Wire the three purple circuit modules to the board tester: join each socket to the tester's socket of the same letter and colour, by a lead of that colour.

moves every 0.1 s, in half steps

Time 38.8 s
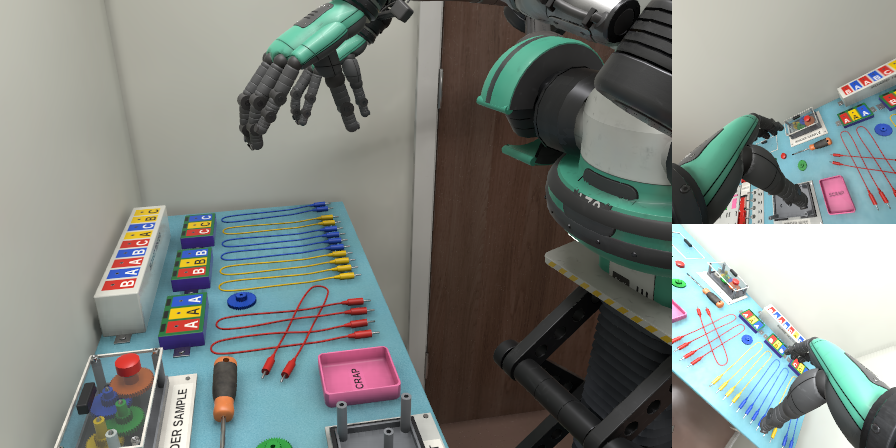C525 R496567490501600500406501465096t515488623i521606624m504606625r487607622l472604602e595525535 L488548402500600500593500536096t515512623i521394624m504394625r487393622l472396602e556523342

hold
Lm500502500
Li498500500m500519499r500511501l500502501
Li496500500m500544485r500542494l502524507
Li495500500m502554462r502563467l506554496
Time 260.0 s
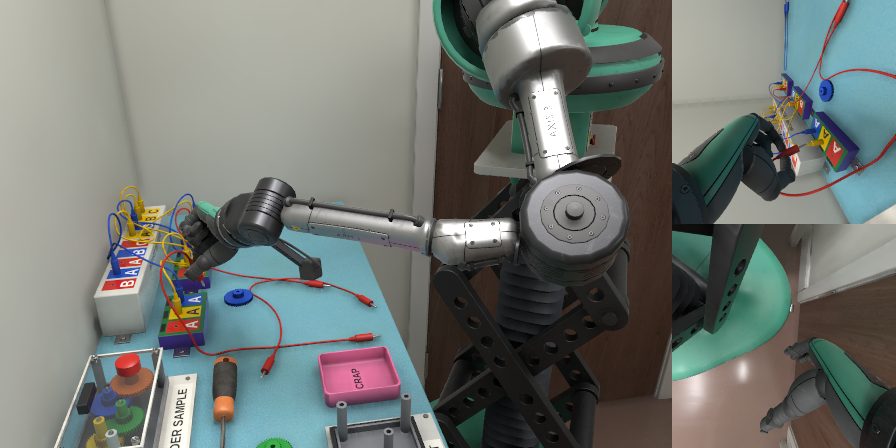C525 R614724531564573476436568535096t515488623i521606624m504606625r487607622l472604602e611589542 L442605427424565503501505400001t519465606i519443607m507455563r490457556l478458551e554567372

L440546492497504542500t500493497i501507497
L464550496498502534500
L482548499498502524500
L494538502499502514500t501495498i501506497l500500499
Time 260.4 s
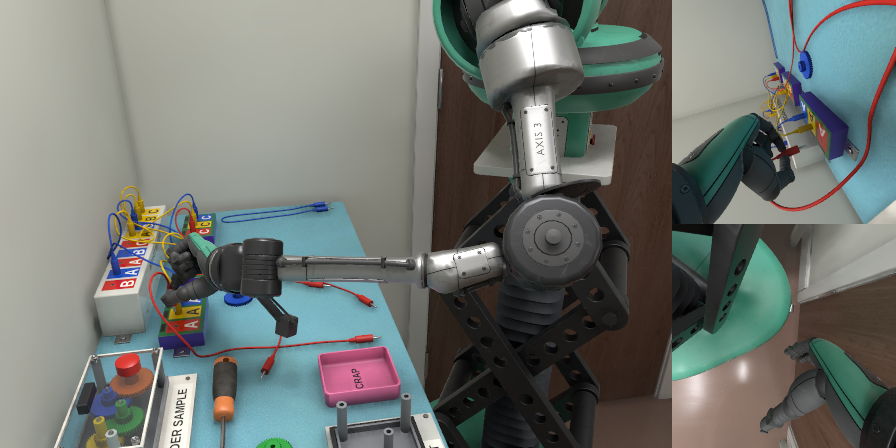C525 R614724531564573476436568535096t515488623i521606624m504606625r487607622l472604602e611589542 L432615426410544504497503400000t518465606i518443608m507455563r490457556l478458551e553576382

L500526502t501497499i501504498
L500514502500500502500t501498499i501503498m500500501r500500501l501501501
L500506500
Lt500497499m500501502r500501502l501501502
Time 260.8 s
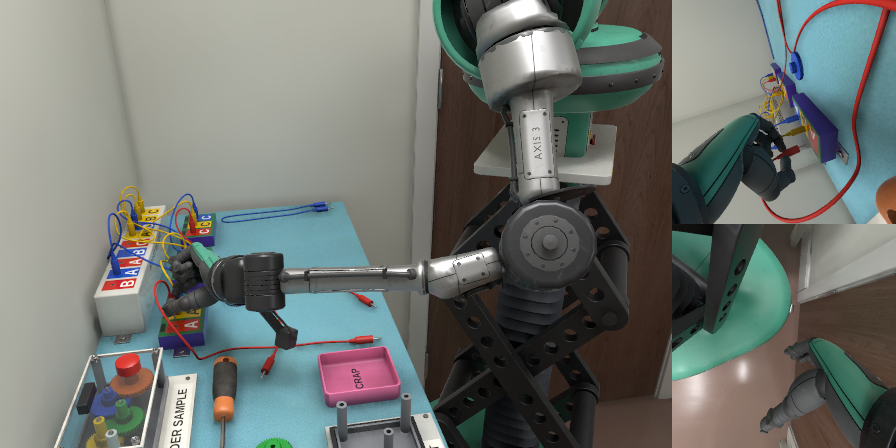C525 R614724531564573476436568535096t515488623i521606624m504606625r487607622l472604602e611589542 L432618426409542504497503400001t519465606i519443608m507455564r490457557l478459552e554579385

hold
hold
hold
hold
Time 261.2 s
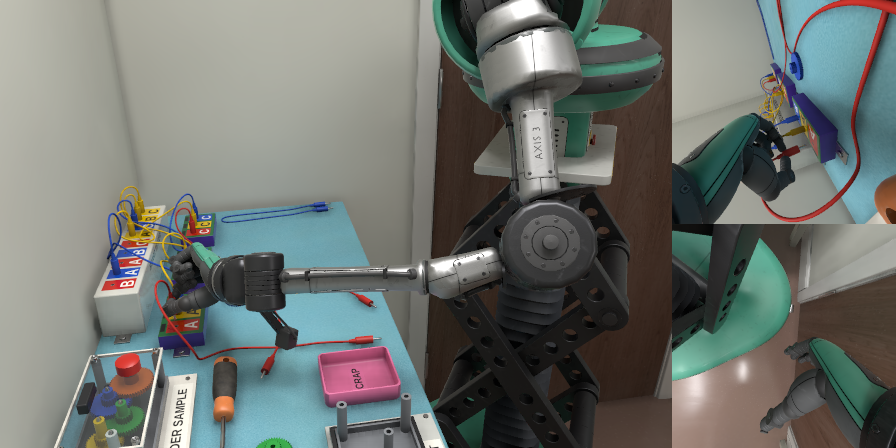C525 R614724531564573476436568535096t515488623i521606624m504606625r487607622l472604602e611589542 L432618426409542504497503400001t518465606i519443608m507456565r490458558l479459553e554579385

hold
hold
L500504498
L502508496
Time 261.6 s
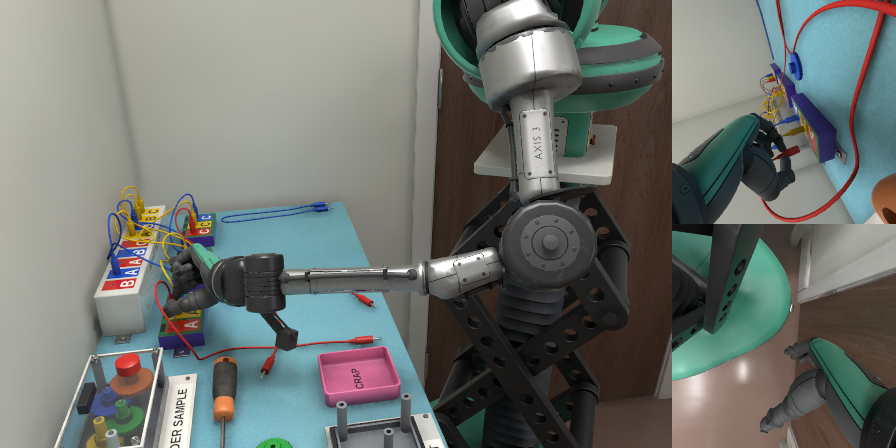C525 R614724531564573476436568535096t515488623i521606624m504606625r487607622l472604602e611589542 L432618426409542504497503400001t518465606i519443608m507456565r490458558l479459553e554579385

L502508496
L500508498
L500510498
L500512500
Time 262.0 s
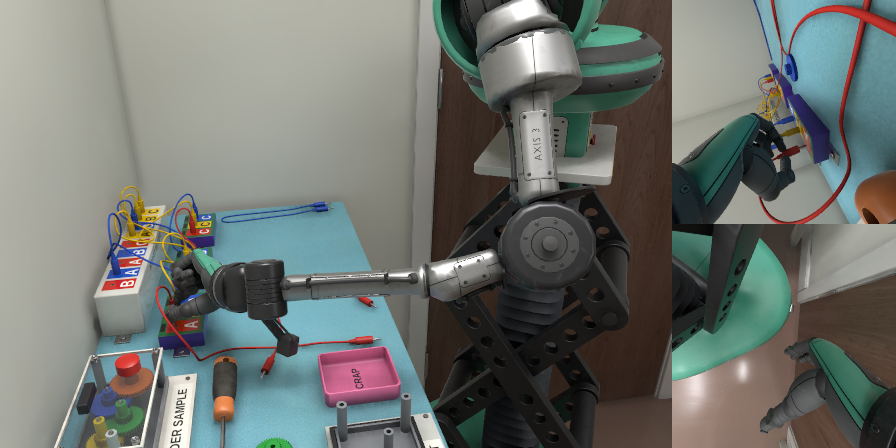C525 R614724530564573476436568535096t515488623i521606624m504606625r487607622l472604602e611589542 L432620425409542504497503400001t518465606i519443608m507456565r490458558l479459553e554580387

hold
hold
hold
hold
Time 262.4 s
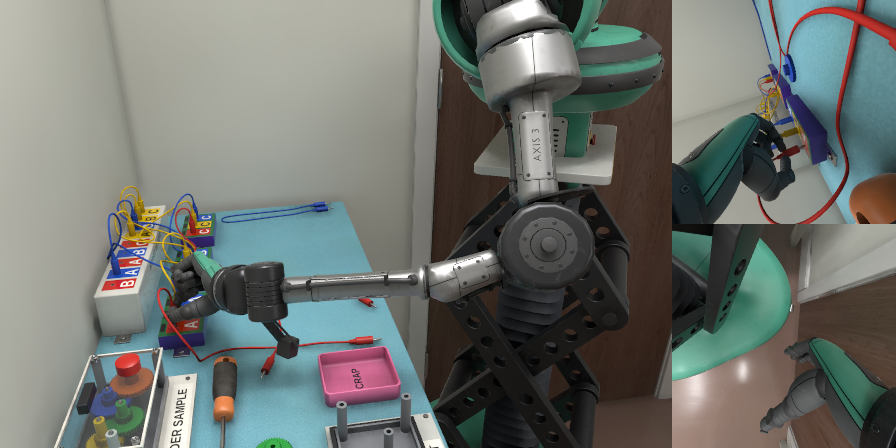C525 R614724531564573476436568535096t515488623i521606624m504606625r487607622l472604602e611589542 L432621425409542504497503400001t518465606i519443608m507456565r490458558l479459553e554580387

hold
hold
hold
L500502502t501494498i501506497m500500501r500500501l500500501
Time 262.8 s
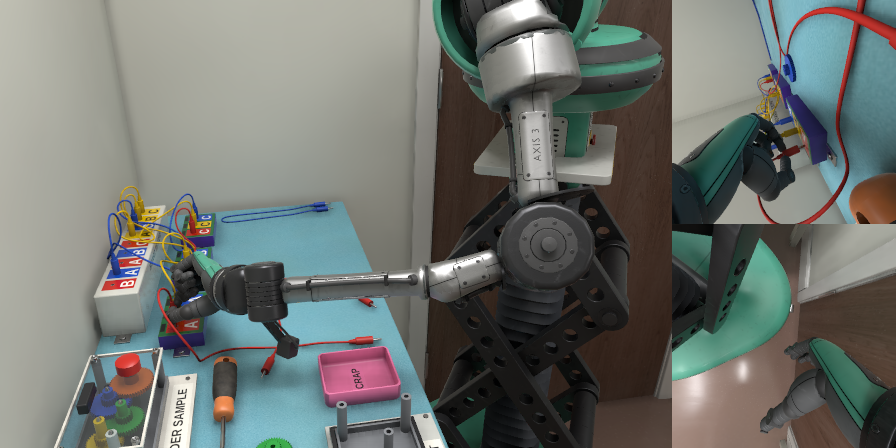C525 R614724531564573476436568535096t515488623i521606624m504606625r487607622l472604602e611589542 L432621425409542504497503400001t518465606i519443608m507456565r490458558l479459553e554580387

L500504504t501490495i501509495
L500508502t502489495i502510494m500500499r500499499l500499499
L500514500t502489495i502511494m500499498r500499498
L500518500t502488494i502512493m500499498r500499498l500499498
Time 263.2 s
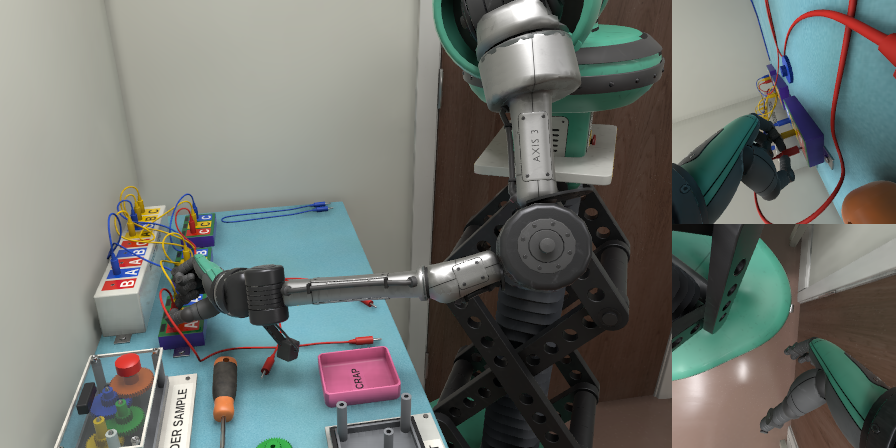C525 R614724531564573476436568535096t515488623i521606624m504606625r487607622l472604602e611589542 L432622426409542504497503400000t518464606i519443608m507455565r490457558l478459552e554581388

L500518500t502486493i503514491r500500498
L500522498t503483491i503516489m500500499
L500526496t504481489i504518487
L500526498t505479487i505520485
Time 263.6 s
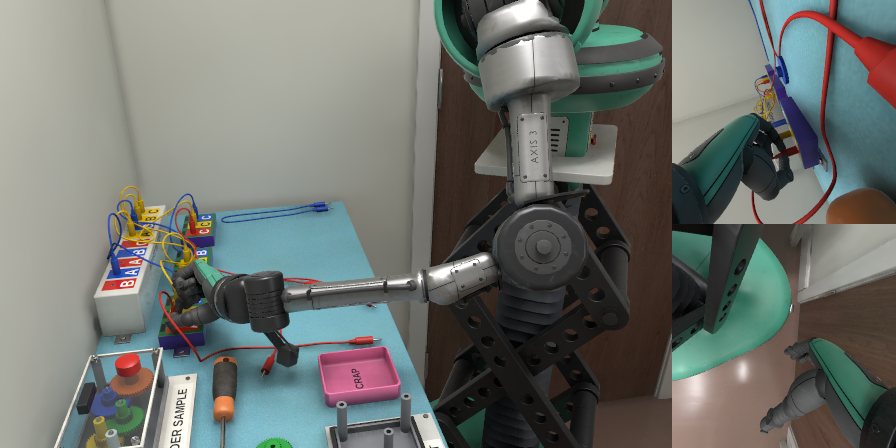C525 R614724531564573476436568535096t515488623i521606624m504606625r487607622l472604602e611589542 L432625426409541504497503400000t517464606i518443608m507455563r490457556l478458551e553582390

L502528496t505478485i505522483
L502528496t504478485i505522484
hold
hold
hold
